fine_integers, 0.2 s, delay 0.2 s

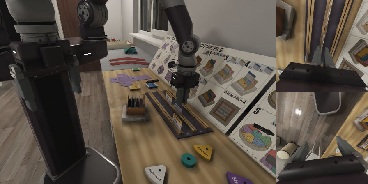R 322 -137 979, 0 0 -100, 0 100 0, 94. L 479 268 836, 0 1 -100, 59 81 0, 13. Base. Camera 665 -261 1140, -55 71 -44, 79 62 0
32226,-13678,97879,1,-31397,9,9400,47892,26779,83647,-9740,-29817,-75,1300,0,0,0

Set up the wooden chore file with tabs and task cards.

32239,-13665,97876,1,-31404,9,9400,47918,26646,82224,-9742,-29812,-72,1300,3,3,-2
